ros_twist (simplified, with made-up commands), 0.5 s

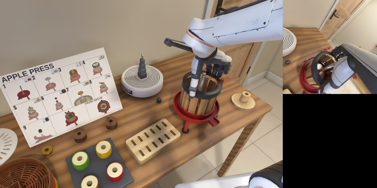R 518 -13 203, -5 -5 -100, 69 -72 0, 136, tips 21 -17 173, 30 157 172, 6 156 173, -18 152 171, -40 149 144. Base. Camera -38 317 711, 72 -11 -69, -15 -99 0

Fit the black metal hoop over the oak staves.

twist: {linear: {x: -0.006, y: 0.003, z: -0.016}, angular: {x: -0.03, y: -0.01, z: 0.00}}
gripper: {position: 0.136}
thumb: {thumb_x: 0.000, thumb_y: 0.000, thumb_z: 0.000}
index: {index_x: 0.000, index_y: 0.000, index_z: 0.000}
middle: {middle_x: 0.000, middle_y: 0.000, middle_z: 0.000}
ring: {ring_x: 0.000, ring_y: 0.000, ring_z: 0.000}
little: {little_x: 0.000, little_y: 0.000, little_z: 0.000}
cmd_vel: {linear: {x: 0.000, y: 0.000}, angular: {z: 0.000}}
